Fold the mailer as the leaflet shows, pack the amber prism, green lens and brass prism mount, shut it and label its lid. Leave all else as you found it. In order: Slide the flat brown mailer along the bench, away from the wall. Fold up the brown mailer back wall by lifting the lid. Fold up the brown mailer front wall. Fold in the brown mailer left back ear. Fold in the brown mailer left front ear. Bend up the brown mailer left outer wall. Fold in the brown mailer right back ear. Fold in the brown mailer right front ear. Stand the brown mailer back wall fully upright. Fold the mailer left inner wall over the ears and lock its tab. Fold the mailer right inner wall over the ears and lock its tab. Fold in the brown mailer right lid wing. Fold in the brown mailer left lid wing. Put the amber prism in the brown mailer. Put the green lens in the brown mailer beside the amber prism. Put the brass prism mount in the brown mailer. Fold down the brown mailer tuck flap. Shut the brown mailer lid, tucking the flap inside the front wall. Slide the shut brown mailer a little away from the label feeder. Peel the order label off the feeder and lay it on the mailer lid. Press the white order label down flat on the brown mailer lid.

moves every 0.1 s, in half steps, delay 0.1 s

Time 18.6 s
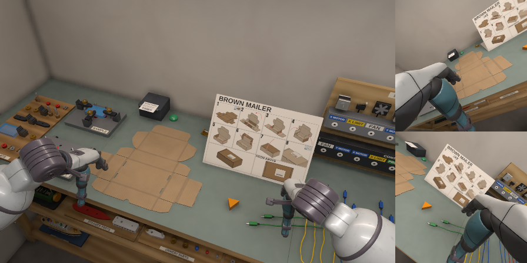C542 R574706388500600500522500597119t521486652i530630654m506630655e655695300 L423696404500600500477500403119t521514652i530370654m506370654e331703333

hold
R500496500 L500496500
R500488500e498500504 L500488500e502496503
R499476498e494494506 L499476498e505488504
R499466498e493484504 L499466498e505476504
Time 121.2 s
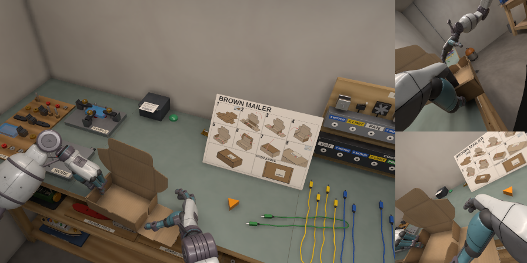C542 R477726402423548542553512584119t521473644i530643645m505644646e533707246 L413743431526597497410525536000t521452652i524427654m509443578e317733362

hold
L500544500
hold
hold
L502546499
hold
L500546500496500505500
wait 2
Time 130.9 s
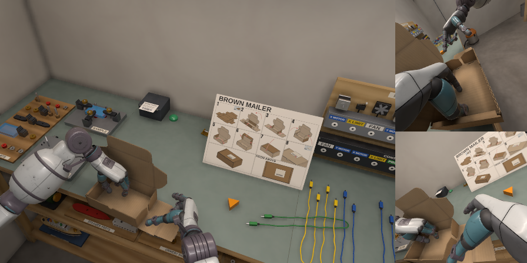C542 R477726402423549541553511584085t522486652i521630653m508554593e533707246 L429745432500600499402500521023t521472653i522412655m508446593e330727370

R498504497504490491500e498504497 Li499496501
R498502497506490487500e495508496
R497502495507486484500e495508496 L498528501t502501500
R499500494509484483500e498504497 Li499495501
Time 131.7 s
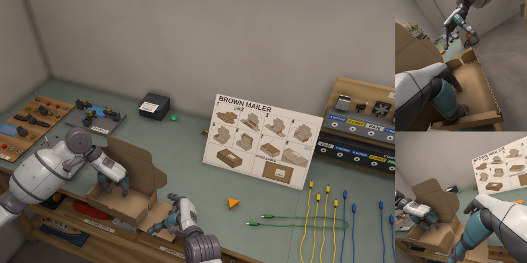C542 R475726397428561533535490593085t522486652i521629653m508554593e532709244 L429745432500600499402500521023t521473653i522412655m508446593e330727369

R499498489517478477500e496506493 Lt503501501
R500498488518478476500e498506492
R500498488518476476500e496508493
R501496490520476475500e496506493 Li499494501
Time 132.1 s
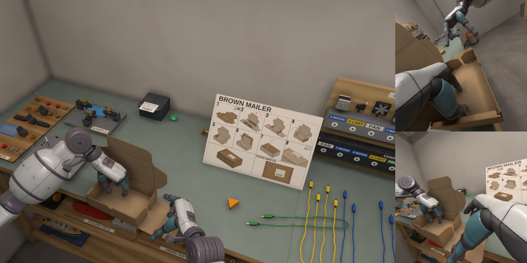C542 R475726394435570530516474595085t522486652i521629653m508554593e531710242 L429745432500600499402500521023t521472653i522412655m508446593e330728370

R501496490522478474500e495506491
R503496489522478474500e494508490
R504494491523480475500e495508491 L500530500
R505492493524480477500e495506491 Li498494500
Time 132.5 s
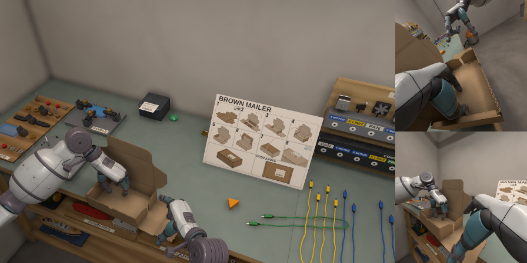C542 R476724391444577532494457590085t522486652i521629653m508554593e530712240 L429745432500600499402500521023t521472653i522412655m508446593e330727370

R505496493522480478500
R507494496522482478500 Lt503502500
R505494497523484480500 Lt503503500i498494501
R505492497521486481500 Li498493501
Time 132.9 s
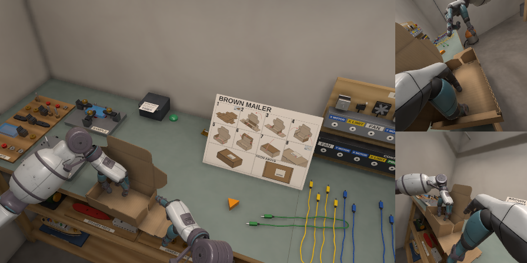C542 R477723389453579539474445580085t522486652i521629653m508554593e529713239 L429745432499600499402499521023t521472653i522412654m508446593e330727370

R505494497521488484500e499502494
R507494500517490486500 Lt502501500i499495501
R507494500515492487500 Lt501496500i500502500m500500498
R505494501513492490500 Lt501492499i501506499m500501496
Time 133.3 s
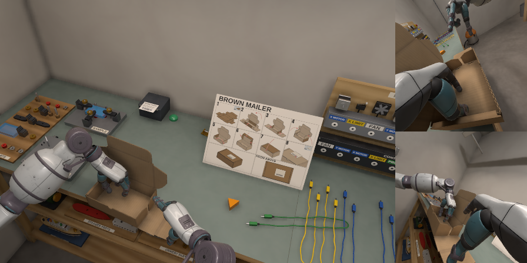C542 R478720388459578547461438568085t522486652i521629653m508554593e528714237 L429745432500600499402500521023t521473653i522412654m508446593e330727370

R503498501509494492500e499502498
R504500502508496493500 Lm500500496
R502500503504498495500 Lm500500496
Lt501494499m500500496
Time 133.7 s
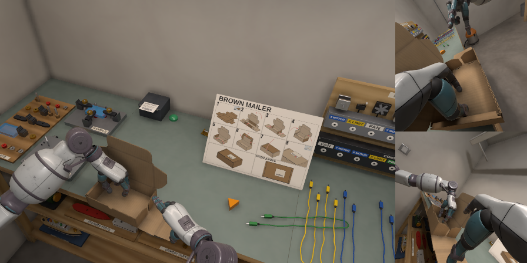C542 R479719388462577552455436562085t522486652i521629653m508554593e528715237 L430745432499600499402500521020t521470653i522413654m508446588e330727370

R500502504500500500500 Lt500496500i500504500m500500496
Lm500500496
R502504503 Lt500498500i500503500m500500496
L497530502t500499500m500499498
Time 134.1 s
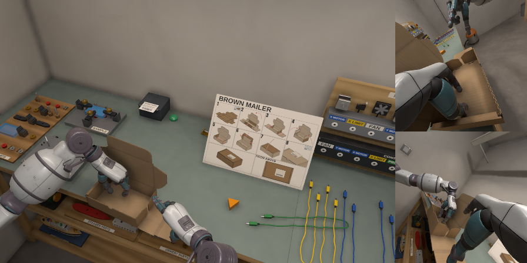C542 R479719388462577552454436562085t522486652i521629653m508554593e528715237 L430745432500600499402500521018t521469653i522413654m509446583e330728370

R511526499501500502500t499507502i500497501 Lt500501500i500502500m500499500
R524568489504500502500t499510502i500494502 Li500501500m500499503
R531598487505500504500t500513501i500491502e457550469 Lt500502500m500500504
R529602490505500504500t500510500i500489501e453552478 Li500500501m500500504
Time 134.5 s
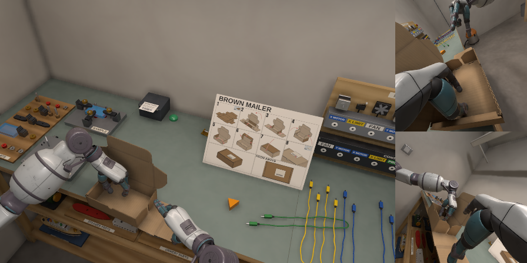C542 R482728386461575553455434560076t521493653i521625654m508554593e522721232 L430745432500600499402500521019t521469652i522413654m509445584e330728370

R516588504i500489500e458546494 Lm500500503
R499576514i500490499e465538511 Lt500500501i500501501
R483550526500500500500t500487498i500491500e478524522
R465526532i500490500 Lt500501500
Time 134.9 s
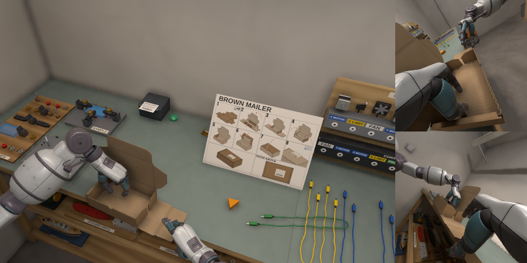C542 R484744387459573555456432559060t521502654i522610655m508554593e514730234 L430745432500600499402501521019t522469653i522414654m509446587e330728369

R466506529i500490500 Lt500502500i499500500
R479500516i500489500 Lm500500501
R495488507i500489500 Li500499500
R497466506i501489500 Lt500502501m500500502
